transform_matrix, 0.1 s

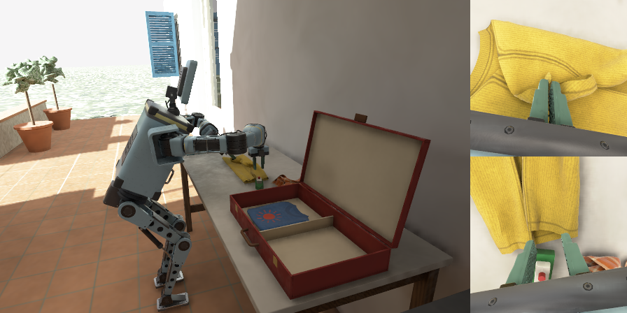R 565 -197 878, 0 -1 -100, 100 -1 0, 36. L 523 138 841, 67 -1 -74, -1 -100 1, 4. Base. Camera -64 -1702 1480, 29 90 -31, 95 -32 -3
right matrix: 0.005 1.000 0.004 0.565 1.000 -0.005 -0.010 -0.197 -0.010 0.004 -1.000 0.878; gripper: 0.036
left matrix: 0.741 -0.012 0.671 0.523 -0.004 -1.000 -0.014 0.138 0.671 0.008 -0.741 0.841; gripper: 0.004
base: 0.000 0.000 0.000

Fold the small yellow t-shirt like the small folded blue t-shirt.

right matrix: 0.005 1.000 0.006 0.567 1.000 -0.005 -0.008 -0.187 -0.008 0.006 -1.000 0.859
left gripper: 0.006
